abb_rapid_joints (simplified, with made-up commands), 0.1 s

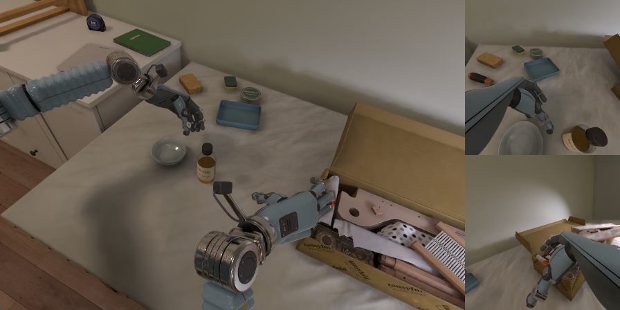R joints 11 19 -13 140 -21 -81 87, 522 -192 188, 60 45 -66, 66 -74 10, 108, tips 16 23 126, 25 155 127, 7 155 127, -11 156 122, -28 156 103. L joints 52 50 -34 80 76 -61 52, 639 133 109, -35 -67 -66, -89 0 46, 60, tips 16 -51 128, 25 -127 127, 6 -127 127, -11 -128 122, -27 -131 106. Torso joints 334. Camera 174 -201 643, 61 26 -75, 48 -87 9
T_ROB_R: MoveAbsJ [10.6,18.8,-13.3,139.8,-20.7,-81.4,87.3], v10, fine, tool0;
T_ROB_R: g_MoveTo 108.0;
T_ROB_R: Set_thumb [16.1,22.8,126.3];
T_ROB_R: Set_index [24.9,155.3,127.3];
T_ROB_R: Set_middle [6.5,155.1,127.3];
T_ROB_R: Set_ring [-11.4,155.8,122.5];
T_ROB_R: Set_little [-28.0,155.9,103.0];
T_ROB_L: MoveAbsJ [51.8,49.7,-34.5,80.2,75.8,-60.6,52.4], v10, fine, tool0;
T_ROB_L: g_MoveTo 59.8;
T_ROB_L: Set_thumb [16.4,-51.0,127.8];
T_ROB_L: Set_index [24.8,-127.4,127.4];
T_ROB_L: Set_middle [6.4,-127.4,127.2];
T_ROB_L: Set_ring [-11.2,-128.0,122.4];
T_ROB_L: Set_little [-27.4,-131.0,106.0];
Set_torso [334.5];

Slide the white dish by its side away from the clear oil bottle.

T_ROB_L: MoveAbsJ [50.0,48.9,-34.8,79.6,74.8,-58.7,51.8], v150, fine, tool0;
T_ROB_L: g_MoveTo 59.6;
T_ROB_L: Set_thumb [16.3,-51.6,127.8];
T_ROB_L: Set_index [24.8,-127.4,127.3];
T_ROB_L: Set_middle [6.4,-128.1,127.2];
T_ROB_L: Set_ring [-11.2,-127.8,122.4];
T_ROB_L: Set_little [-27.5,-131.1,105.7];
